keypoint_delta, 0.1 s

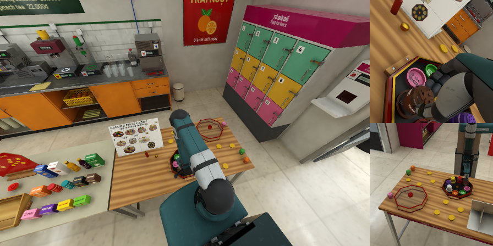R -37 975 406, 0 100 0, -39 0 92, 35, tips 15 21 124, 21 71 125, 4 71 125. Base. Head -25 48. Camera 1066, 0 74 67, 100 0 0

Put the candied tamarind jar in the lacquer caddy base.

R499501500494500514505500486t502520496i499489497m500493498 B500500500
